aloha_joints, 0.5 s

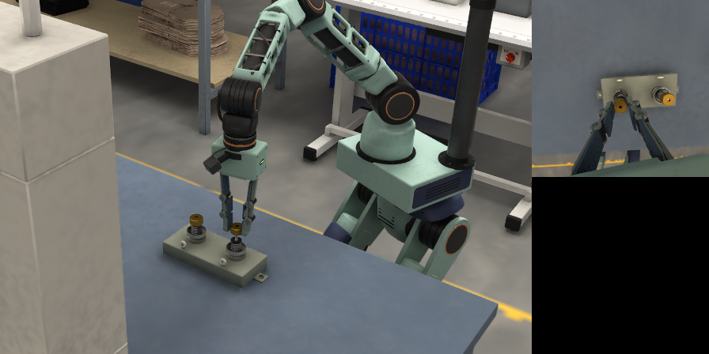R joints 22 42 56 84 -36 72 -173, 565 129 116, 1 0 -100, 53 -85 0, 28. Torso joints 322. Base. Camera 1388 1325 1068, -52 -69 -50, -81 58 3
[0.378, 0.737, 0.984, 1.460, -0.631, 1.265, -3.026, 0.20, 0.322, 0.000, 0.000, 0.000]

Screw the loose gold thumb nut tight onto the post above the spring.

[0.376, 0.740, 0.979, 1.460, -0.633, 1.261, -3.019, 0.13, 0.322, 0.000, 0.000, 0.000]
